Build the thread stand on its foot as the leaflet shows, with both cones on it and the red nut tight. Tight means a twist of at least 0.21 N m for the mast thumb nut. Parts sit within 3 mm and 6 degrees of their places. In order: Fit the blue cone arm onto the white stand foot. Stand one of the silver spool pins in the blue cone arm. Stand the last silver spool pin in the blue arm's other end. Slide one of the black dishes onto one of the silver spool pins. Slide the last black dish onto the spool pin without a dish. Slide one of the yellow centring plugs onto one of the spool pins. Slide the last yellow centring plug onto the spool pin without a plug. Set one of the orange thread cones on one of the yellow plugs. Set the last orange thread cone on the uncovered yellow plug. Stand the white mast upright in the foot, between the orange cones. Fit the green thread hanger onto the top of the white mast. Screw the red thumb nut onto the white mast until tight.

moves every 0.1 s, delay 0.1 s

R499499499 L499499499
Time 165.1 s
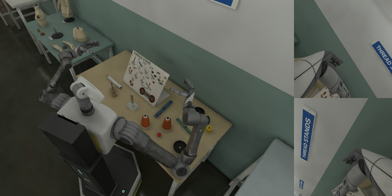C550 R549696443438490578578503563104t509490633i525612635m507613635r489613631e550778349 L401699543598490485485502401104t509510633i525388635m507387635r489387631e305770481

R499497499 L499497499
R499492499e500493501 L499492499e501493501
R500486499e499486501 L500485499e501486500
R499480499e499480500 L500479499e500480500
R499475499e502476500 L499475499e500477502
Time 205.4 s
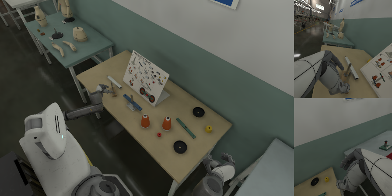C550 R579698331499564577600500501040t514523634i525578636m507579635r489543571e511645218 L423771501555564554570500429030t513481634i517418635m507453580r489457571e337762420

L497512501
L499503500500499500500
L499499500
hold
hold
hold
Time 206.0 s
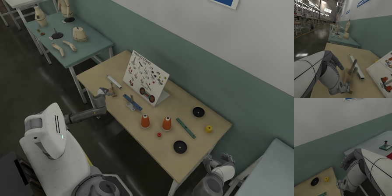C550 R579698331499564577600500501040t514523634i525578636m507579635r489543571e511645218 L422778502550564558576500435030t513481634i516418635m506453580r489456572e341765418

hold
hold
L499499501
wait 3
L501502501t501496500i500503500
L503505504t501495500i500505500
L505508507
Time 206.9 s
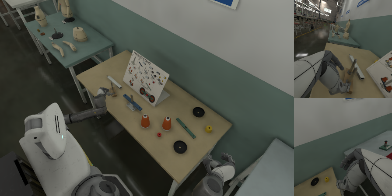C550 R579698331499564577600500501040t514522634i525578636m507579635r489543571e511645218 L423778502550564558576500435029t514480634i516418635m506453580r489456572e341765418

L506511509t501496500i500505500
L507512509500499500500i500505500
L508511509t501497500i500505500
L506509507t501497500i500505500e508499505
L503507505t501497500i500505500
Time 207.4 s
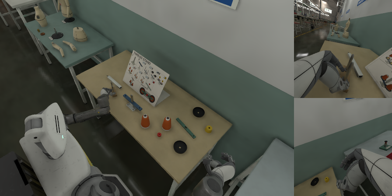C550 R579698331499564577600500501040t514522634i525578636m507579635r489543571e511645218 L427785508549564559576500435018t515474634i517426635m506453580r489456572e346767419

L501503503t501497500i500505500
Lt501497500i500505500
Lt500497500i500505500
Lt500497500i500506500
Lt500497500i500506500
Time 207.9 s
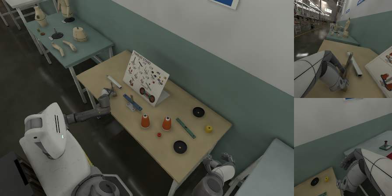C550 R579698331499564577600500501040t514522634i525578636m507579635r489543571e511645218 L428786509550564559576500435010t515469634i517433636m506453580r489456572e348766420

Lt501496500i501506500
Li501506500
Lt501496501i501506500
Li500503500
Lt500497499i500505498
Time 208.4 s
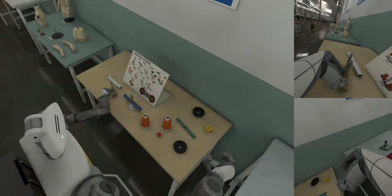C550 R579698331499564577600500501040t514523634i525578636m507579635r489543571e511645218 L428786509549564559576500435003t516466635i518440637m506453580r489456572e347766420

Lt501491496i502511495m500500498r500500497
Lt501485494i503517493m500500496
Lt501483494i503517493r500500497
Lt502483495m500500497r500500497
Lt501483495m500500497r500500497
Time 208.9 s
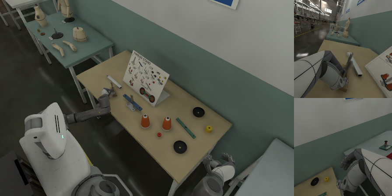C550 R579698331499564577600500501040t514523634i525578636m507579635r489543571e511645218 L428786509549564559576500435001t516465634i518442635m506453577r489456568e347766420

Lt501483495m500500497r500500497
L499498500t501484495m500500497r500499497
L499494500t501484495m500500497r500499497
L499489499t501483495m500500497r500499497
L500480499499501499500t501483495m500500497r500499497
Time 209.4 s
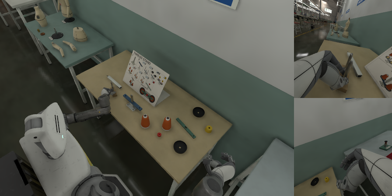C550 R579698331499564577600500501040t514523634i525578636m507579635r489543571e511645218 L428785509549564558576500435001t516465634i518442635m507453572r489455563e347766420

L502471499500503500500t501483495m500500497e497493511
L507464496500509500500t501483494m500499497r500499498e492488515
L513460493500515500500t501483494r500499499e487484516
L520465490500522500500t501483494e483480516
L525473488500527499500t501484495e479477516
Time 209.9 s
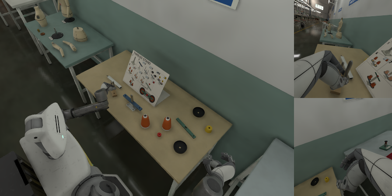C550 R579698331499564577600500501040t514523634i525578636m507579635r489543571e511645218 L432770507557564551567500426002t516464634i518442635m507452568r489454560e344761426

L528482486500530499500t501484495e478475515
L529490486500532499500t501484495e480474516
L529501486500531500500t501484495e484476515
L527511487500529499500t501483495
L520515491499522499500t501483495
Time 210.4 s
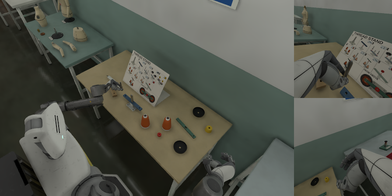C550 R579698331499564577600500501040t514523634i525578636m507579635r489543571e511646218 L450763497575565511515500401002t516464634i518442635m507452568r489454560e335749434

L512515494499514499500t501483494
L505509497500507499500t501483494
Lt501483494
L499500499500501500500t501484495
Lt501484495
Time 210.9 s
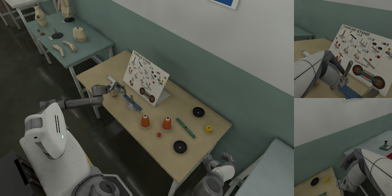C550 R579698332499564577600500501040t514523634i525578636m507579635r489543571e511645218 L455768494577564497496500400002t516464634i518442635m507452568r489454560e333745437

Lt501484495
Lt501483495
Lt501483495
Lt501483494
Lt501483494
L500500500t501483494
L500502500t501483495
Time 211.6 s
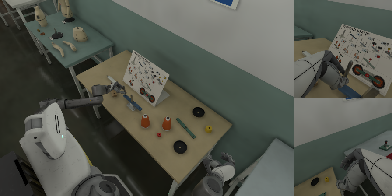C550 R579698331499564577600500501040t514522634i525578636m507579635r489543571e511645218 L455768494577564496496499400002t516464634i518442635m507452568r489454560e333745437

L499503500t501483495
L499504500t501483495
L500504500t501483494
L500504500t501483494
L500504500t501483494i503516494
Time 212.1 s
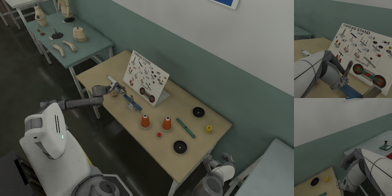C550 R579698331499564577600500501040t514523634i525578636m507579635r489543571e511645218 L455770495577564496496499400002t516464634i518442635m507452568r489454560e334746436

L499504500t501483494
L499504500t501484494
L499505500501500501500t501484495
L500505500t501484495i502517493
L500504500500500500500t501484495
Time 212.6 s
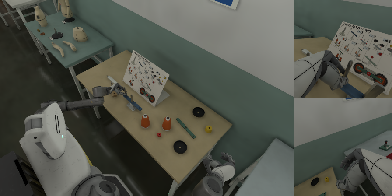C550 R579698331499564577600500501040t514523634i525578636m507579635r489543571e511645218 L455773495576564497496500400001t516464634i518441636m507452568r489454560e334748435

L500503500t501484495
L499502500t501484494
L499502500t501484494
L499502499t501484494
L499502499t501484495
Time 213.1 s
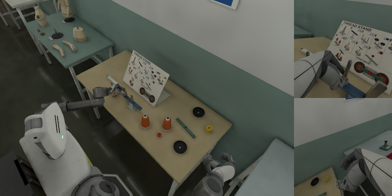C550 R579698331499564577600500501040t514523634i525578636m507579635r489543571e511645218 L455774495576564497496500400001t516464634i518442636m507452568r489454560e335749435

L499499500t501484495
Lt501484495
Lt501483495
Lt501483495
Lt501483495
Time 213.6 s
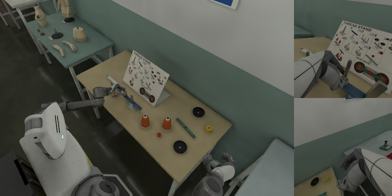C550 R579698332499564577600500501040t514523634i525578636m507579635r489543571e511645218 L455774495576564497496500400002t516464634i518442636m507452568r489454560e335749435

Lt501483495
Lt501483494
L500501499t501483494
Lt501483494
Lt501484495
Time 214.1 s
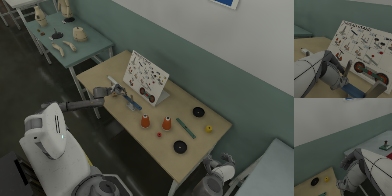C550 R579698331499564577600500501040t514523634i525578636m507579635r489543571e511645218 L455774495576564497496500400001t516464634i518442636m507452568r489454560e335749434

L499501500t501484495
L499500500t501484495
L499499500t501484495
L500499500t501483494
L501499500t501483494
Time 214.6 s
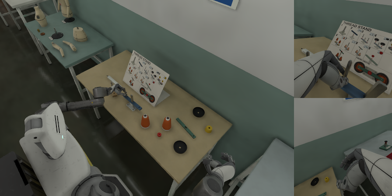C550 R579698331499564577600500501040t514523634i525578636m507579635r489543571e511645218 L455774495576564497496500400002t516464634i518442636m507452568r489454560e335749435

L501498498t501483494
L499499498t500484495
Lt500484495
L499501500t500484495
Lt500483494
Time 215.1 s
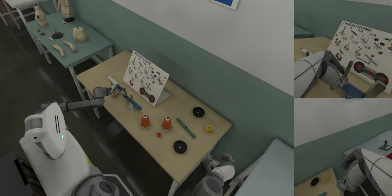C550 R579698331499564577600500501040t514523634i525578636m507579635r489543571e511645218 L455774495576564497496500400002t516464634i518442636m507452568r489454560e335749434

Lt501483494
Lt500483494
L499500499t500484495
L498499499t500484495
Lt500484495
L498498500t500483494
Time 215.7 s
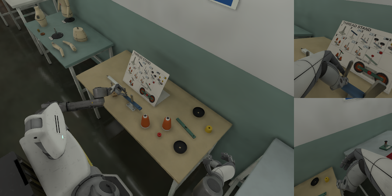C550 R579698331499564577600500501040t514523634i525578636m507579635r489543571e511645218 L455774495576564497496500400002t516464634i518442636m507452568r489454560e335749434

L498498501t500483494
L499499500t500483494
L499500499t500483495
L499501499t500483495
L499501500t500483494
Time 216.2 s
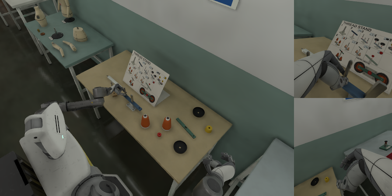C550 R579698331499564577600500501040t514523634i525578636m507579635r489543571e511645218 L455774495576564497496500400001t516464634i518442636m507452568r489454560e335749434

L499502500t500483494
L499502499t500483494
L499501499t500483494
L499501500t500483494
L499501500t500483494
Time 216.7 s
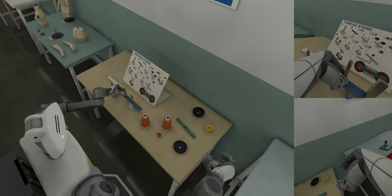C550 R579698331499564577600500501040t514523634i525578636m507579635r489543571e511645218 L455776495576564497496500400001t516464634i518442636m507452568r489454560e335750434

L499502500t500483494
L499502499t500483494
L499501499t500483495
L499501500t500484495
L499502500t500483494
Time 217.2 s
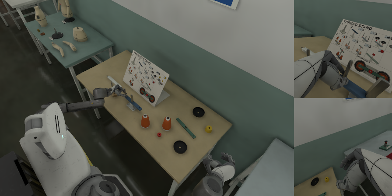C550 R579698331499564577600500501040t514523634i525578636m507579635r489543571e511645218 L455777495576564497496500400001t516464634i518442636m507452568r489454560e335750433

L500502499t500483494
L500501499t500483494
L499501500t500484494
L499502500t500484495
Lt500484495
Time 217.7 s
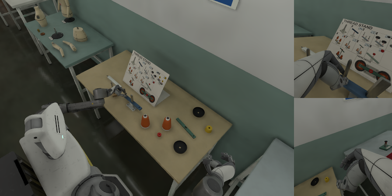C550 R579698331499564577600500501040t514523634i525578636m507579635r489543571e511645218 L455778495576564497496500400001t516464634i518442636m507452568r489454560e335751433

L500502499t500484495
Lt500484495
L499502499t500484495
Lt500484495
L500502499499500500500t500484495
L500501500t500484495
L499499500500500500500t500484495
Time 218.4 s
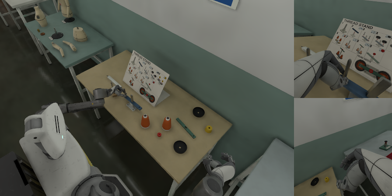C550 R579698331499564577600500501040t514523634i525578636m507579635r489543571e511645218 L455778495577564496496499400001t516464633i518442636m507452568r489454560e335751433

L499500500501500500500t500484495
Lt500484495
L499500499t500483495
Lt500483495
Lt500488497i502512496
Lt500497499i501504499
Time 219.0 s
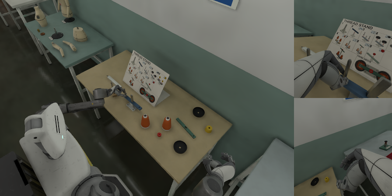C550 R579698331499564577600500501040t514523634i525578636m507579635r489543571e511645218 L455778495577564497496500400001t516464634i518442636m507452568r489454560e335751432

Lt500501500i500500499
Li500500499
Lt500501500i500499500
Lt500501500i500499500
Lt499503500i499497500
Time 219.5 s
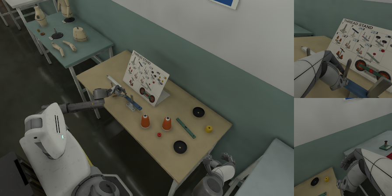C550 R579698331499564577600500501040t514523634i525578636m507579635r489543571e511645218 L455778495577564497496500400004t516466634i517440635m507452568r489454560e335751432

Lt499508499i499490499m500500502r500501504
Lt499507500i499489500m500501508r500501506
Lt499504500i499492500m500500506r500501506
Lt500500501i499498500m500500503r500501506
Lt500498500m500501504r500501505
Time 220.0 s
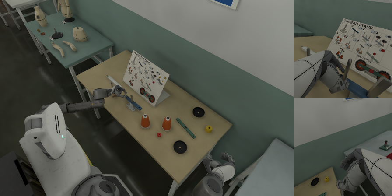C550 R579698331499564577600500501040t514523634i525578636m507579635r489543571e511645218 L455778495577564497496500400017t515473634i517429635m507453574r489455566e335751432

Lt501497500i500501500m500502505r500501504
hold
Lt500498500m500500502
Lm500499501
Lm500499501
L499499500t500503500i500497500m500499501
L496496500t499506500i500494500m500499501
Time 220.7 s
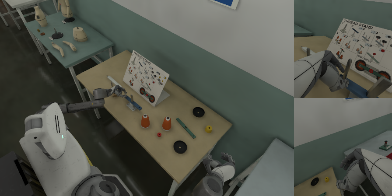C550 R579698331499564577600500501040t514523634i525578636m507579635r489543571e511645218 L455778495577564497496500400013t515470634i516429635m507454579r489456571e335751432

L492493500t499509500i500491500
L486489500t499509500i500491500
L481485500
L476483496500499500500
L472483490500498500500
